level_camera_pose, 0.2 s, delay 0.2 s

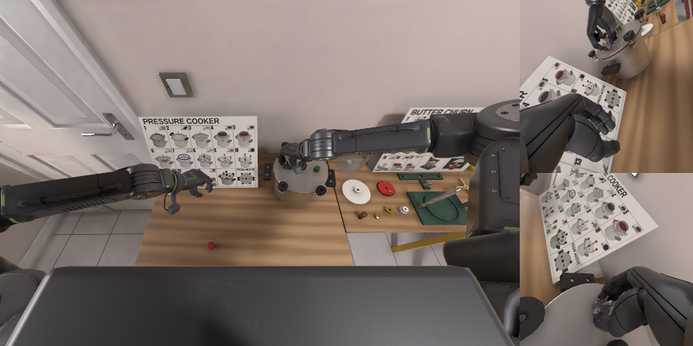R 97 520 358, 1 100 -2, -61 2 79, 17, tips 12 25 104, 21 55 105, 5 55 104, -8 36 47, -18 35 43. L -187 526 254, 1 100 0, -71 0 -71, 16, tips 13 -25 105, 20 -54 106, 6 -54 106, -8 -33 56, -18 -33 50. Base. Head 0 58. Camera 679, 0 85 53, 100 0 0
R524630340501600498439502579017t500500500i500500500m500500500r500500500l500500500 L453632313501600500429500429016t500500500i500500500m500500500r500500500l500500500 B500500500 E500500

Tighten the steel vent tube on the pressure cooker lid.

R524630340500600499507501600004t501500499 L453632314501600500429500429016m500499500
